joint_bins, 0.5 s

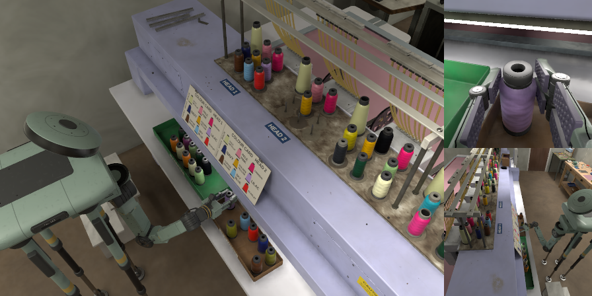R joints 74 2 -25 137 -119 84 -36, 657 -179 93, 94 23 -26, 24 -97 0, 42. Torso joints 609. Base. Camera 185 -1057 1561, 31 59 -75, 85 -53 -7

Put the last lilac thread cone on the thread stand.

132 135 134 140 137 140 141 42 128 128 128 128
